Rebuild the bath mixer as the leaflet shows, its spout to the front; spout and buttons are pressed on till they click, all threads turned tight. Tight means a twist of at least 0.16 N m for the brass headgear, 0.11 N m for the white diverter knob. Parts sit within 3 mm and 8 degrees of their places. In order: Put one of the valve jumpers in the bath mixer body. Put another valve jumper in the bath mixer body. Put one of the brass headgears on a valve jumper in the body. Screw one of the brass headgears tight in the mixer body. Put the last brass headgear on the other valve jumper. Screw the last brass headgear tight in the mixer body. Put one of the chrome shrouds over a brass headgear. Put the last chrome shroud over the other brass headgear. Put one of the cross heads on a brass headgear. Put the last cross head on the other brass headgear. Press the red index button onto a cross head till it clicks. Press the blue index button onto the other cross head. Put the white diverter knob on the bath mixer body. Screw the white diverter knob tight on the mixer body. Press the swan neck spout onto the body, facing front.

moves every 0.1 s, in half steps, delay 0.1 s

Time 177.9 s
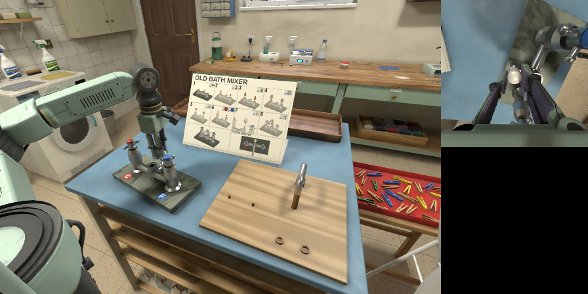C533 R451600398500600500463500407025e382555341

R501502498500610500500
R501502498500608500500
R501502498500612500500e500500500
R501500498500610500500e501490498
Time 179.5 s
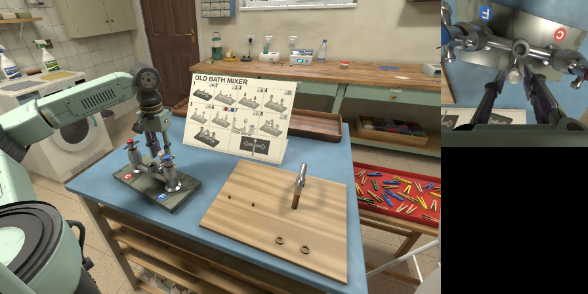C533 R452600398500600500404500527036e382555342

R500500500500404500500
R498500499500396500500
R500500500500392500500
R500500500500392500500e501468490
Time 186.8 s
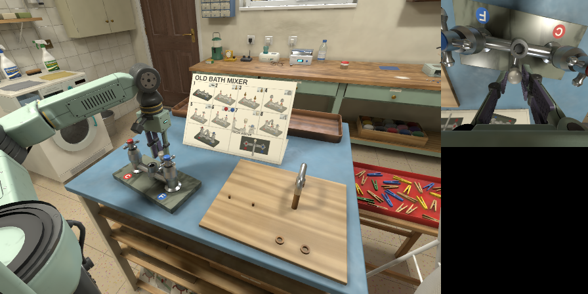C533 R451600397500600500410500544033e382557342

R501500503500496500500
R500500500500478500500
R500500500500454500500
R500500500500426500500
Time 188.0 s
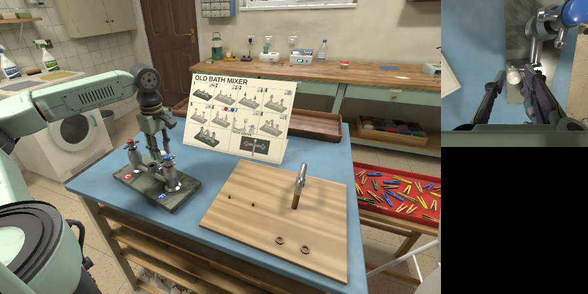C533 R451600397500600500452500412036e383547339

R500498500500390500500
R500500500500392500500
R500500500500392500500e499498497
R500500500500394500500
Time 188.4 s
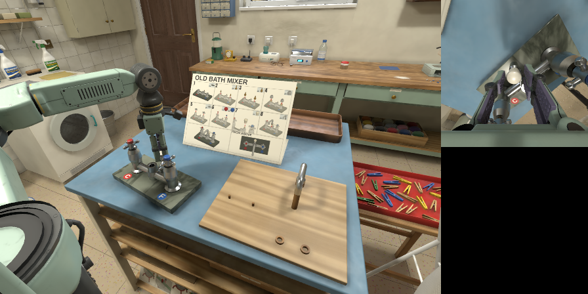C533 R452600397500600500540500408036e384542338

R500500500500392500500e501490496
R500498500502392501500e498500499
R500500500502392501500
R500502500500392500500e497510501
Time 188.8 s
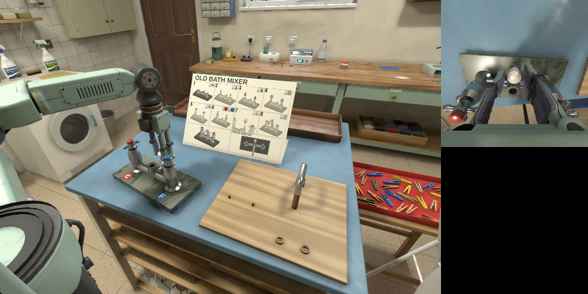C533 R452600397500600500593500464036e384541338

R500500500500392500500
R500500500500394500500e501490496
R498498499500390500500e498502499
R500500500500390500500e497506501
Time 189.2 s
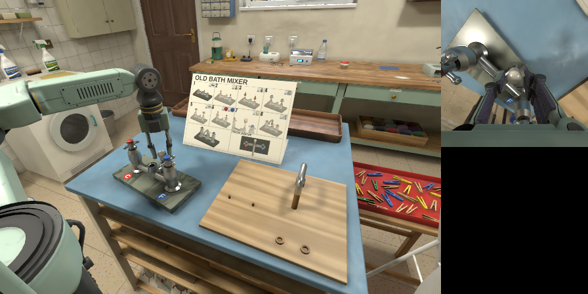C533 R451600397500600500590500543036e384541338

R500502500500392500500e501496498
R500500500500392500500e501502503
R500500500500398500500
R500500500500418500500
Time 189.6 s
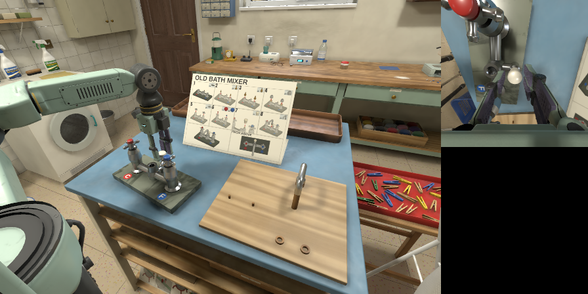C533 R451600397500600500541500591036e384541338

R500500500500442500500
R500500500500466500500e501496498
R500500500500482500500
R500500500500492500500
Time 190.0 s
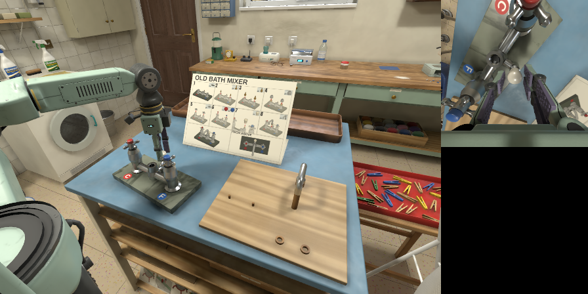C533 R451600397500600500495500600036e384539337

hold
R500500500
R500500500500500500464
hold
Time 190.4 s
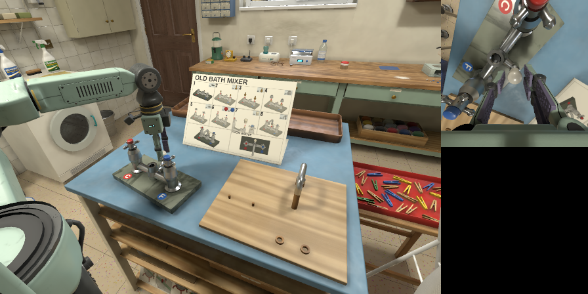C533 R451600397500600500492500600036e385538337

hold
hold
hold
hold
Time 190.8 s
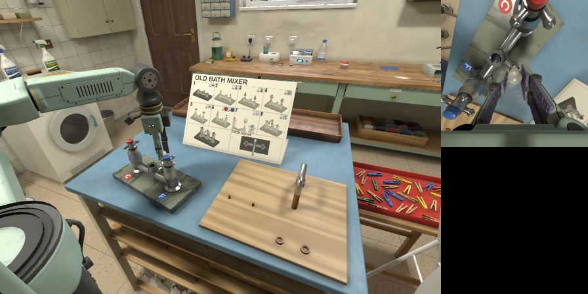C533 R451600398500600500492500600026e385538337

hold
hold
hold
hold
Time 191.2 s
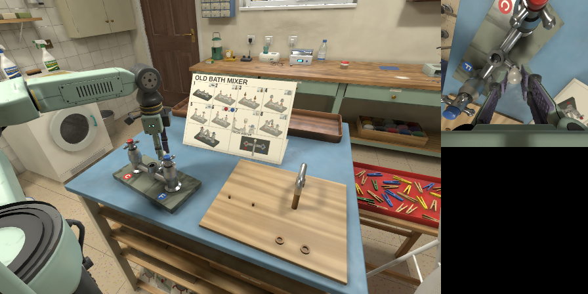C533 R451600398500600500492500600025e385538337

R500500500500524500500
R500500500500550500500
R500500500500576500500
R501500498500596500500
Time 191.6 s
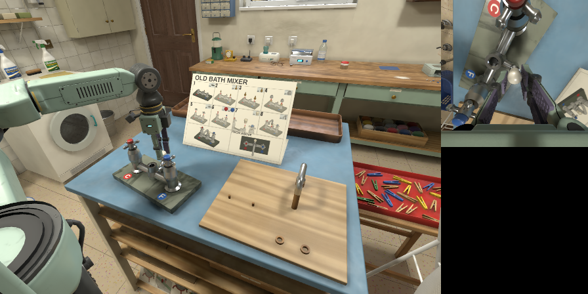C533 R451600398500600500525500597025e384541337

R501500498500606500500
R501500498498608499500
R501500498498608499500
R501500498500606500500
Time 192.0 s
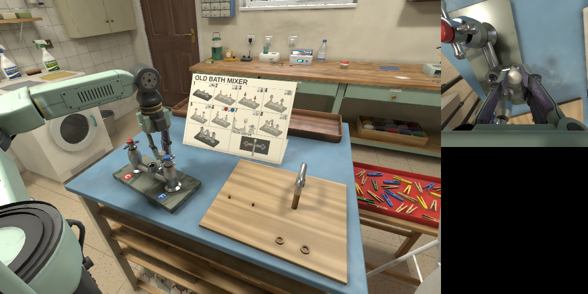C533 R451600398500600500587500550025e383547339

R501500498500606500500e497534510
R501500498498606499500
R501500498498608499500
R501500498500610500500
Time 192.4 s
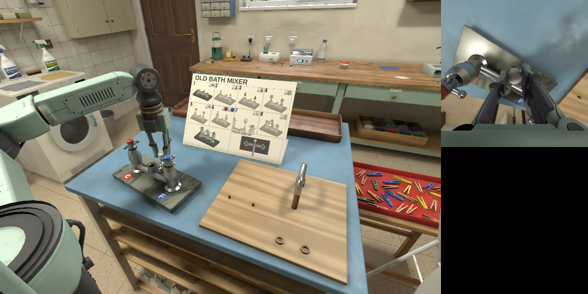C533 R451600398500600500597500474025e382553341

R501500498500610500500
R501500498499608502500e501490498
R501500498499606502500
R499502497500610500500
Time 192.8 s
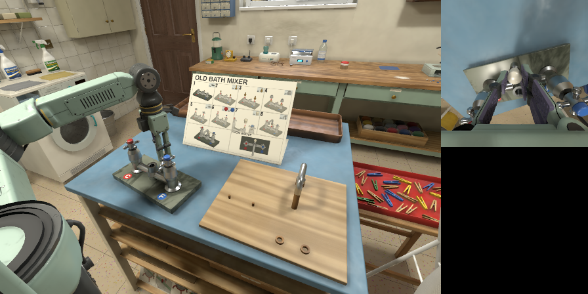C533 R452600398500600500548500412025e382554341

R499500497500608500500e502498501
R499502497499608502500e501484496
R499502497499606502500
R499502497500608500500
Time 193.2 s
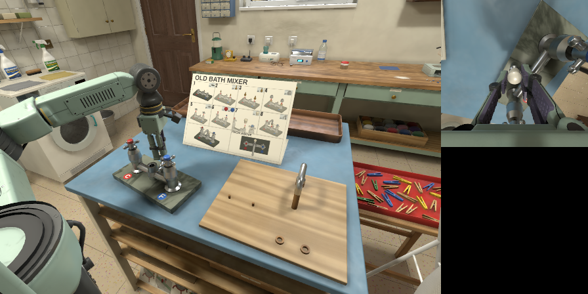C533 R452600398500600500480500402025e382553341

R499502497500610500500e500500500
R498502499500608500500e503486499
R498502499500608500500
R498502499500608500500
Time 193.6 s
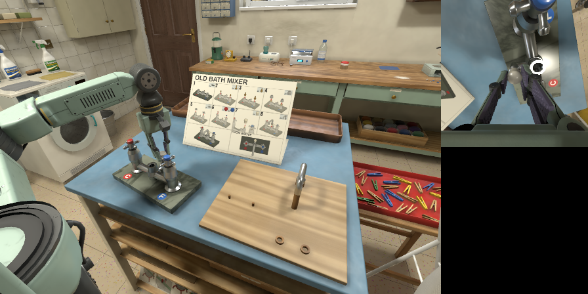C533 R452600398500600500415500447025e382554341

R500502500500606500500e500500500
R500502500500604500500e499484496
R500502500500586500500
R500502500500560500500
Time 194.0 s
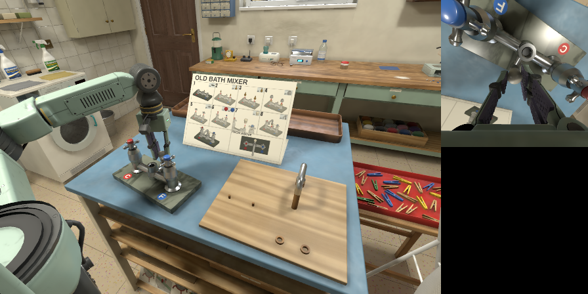C533 R452600398500600500402500521025e382553341

R500502500500534500500
R500502500500520500511
R500502500500510500500
hold
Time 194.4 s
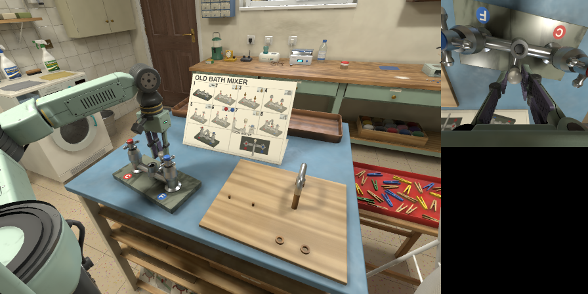C533 R452600397500600500410500544029e382555341

hold
R500498500500494500500
R500498500500478500500
R500500500500454500500
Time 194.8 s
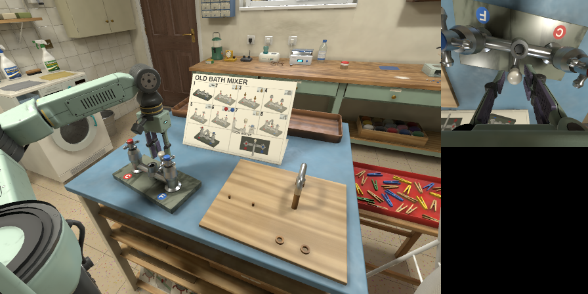C533 R452600397500600500407500538036e382554341

R500500500500426500500
R500500500500406500500
R500500500500396500500
R500500500500394500500
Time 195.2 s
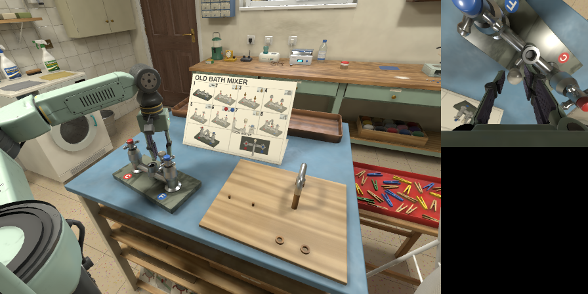C533 R452600397500600500401500484036e382552341

R500500500500394500500
R500500500500394500500
R500500500500392500500
R498498499500394500500
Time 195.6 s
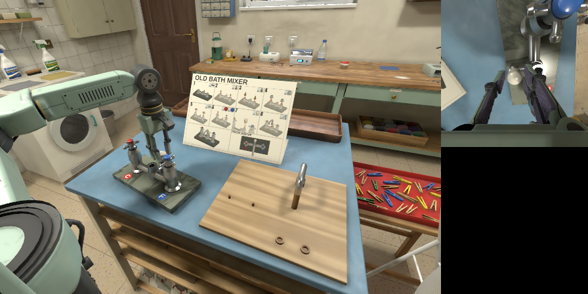C533 R452600397500600500449500414036e383545339

R498500499500394500500
R500500500500396500500e501492496
R502500501500392500500
R500500500500396500500e502486494
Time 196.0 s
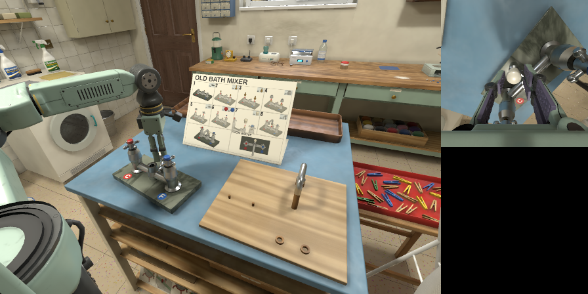C533 R452601397500600500525500403036e384542338

R500498500500392500500e499504502
R500500500500396500500
R499502502500396500500e501496498
R500500500502396501500e497508501
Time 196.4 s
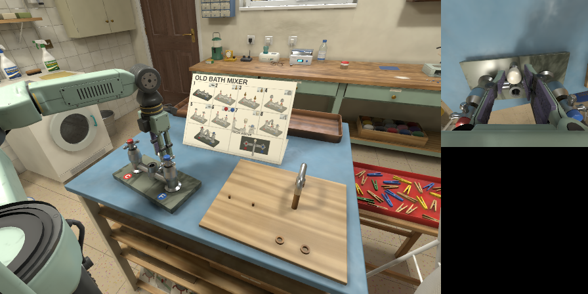C533 R451600398500600500587500450036e384541337

R500500500500394500500
R500500500500394500500e501502503
R500500500500392500500e499504502
R501500498500394500500
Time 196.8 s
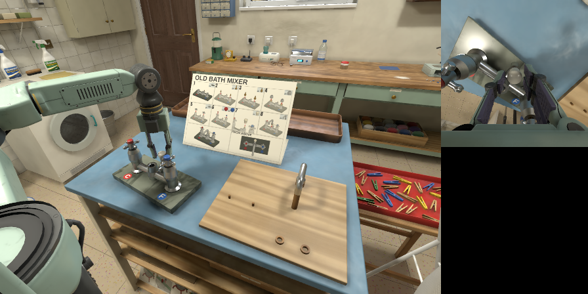C533 R452600398500600500599500517036e384541338

R498500499500394500500e499504502
R500500500500394500500e499506502
R500502500500392500500e502500501
R500498500500398500500e499506502
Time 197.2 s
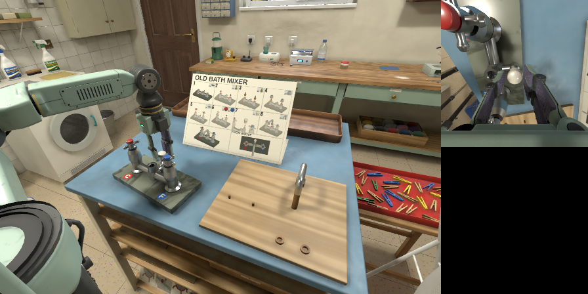C533 R451601397500600500550500587036e384541338

R500498500500418500500
R500500500500444500500
R500500500500464500500
R500500500500482500500
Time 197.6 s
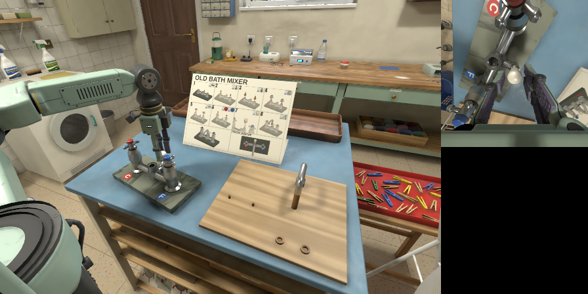C533 R451600397500600500505500600036e384540337

R500500500500494500500
hold
hold
R500500500500500500464
hold
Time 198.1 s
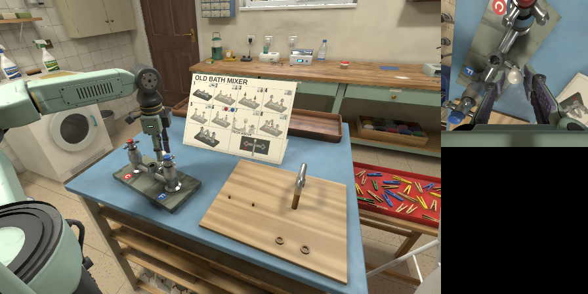C533 R451600397500600500502500600036e384540337

hold
hold
hold
hold
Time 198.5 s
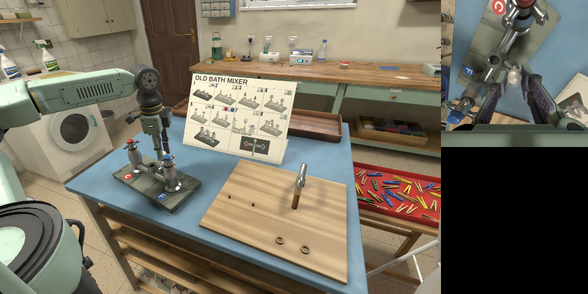C533 R451600398500600500502500600026e384540337

hold
hold
hold
hold
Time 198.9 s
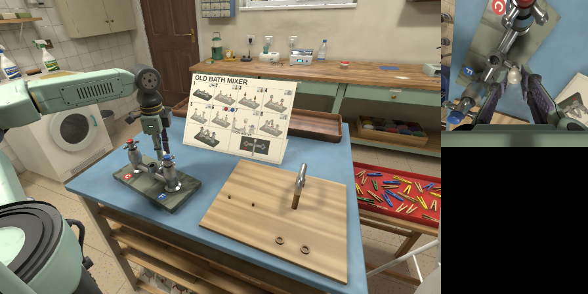C533 R451600398500600500502500600025e384540337

R500500500500522500500
R500500500500550500500e496522507
R500500500500578500500
R501500498500600500500
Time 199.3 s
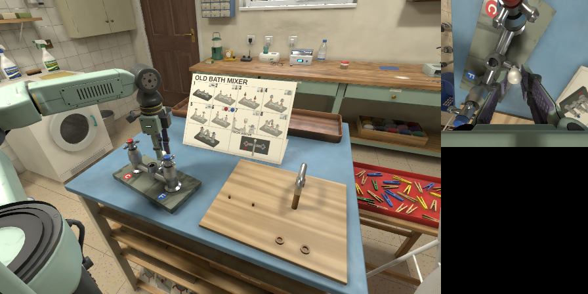C533 R451600398500600500526500597025e383544338

R501500498500610500500
R501500498498610499500
R501500498498612499500
R501500498500612500500
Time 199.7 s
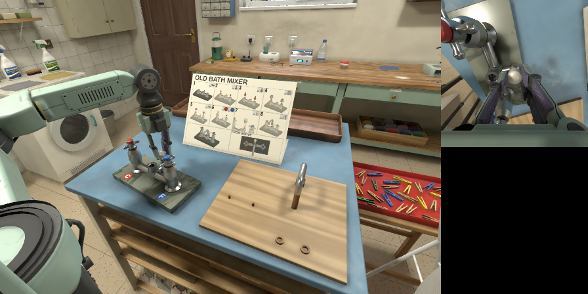C533 R451600398500600500588500548025e382549340

R501500498500610500500
R501500498500612500500
R501500498500612500500
R501500498500610500500e500502500
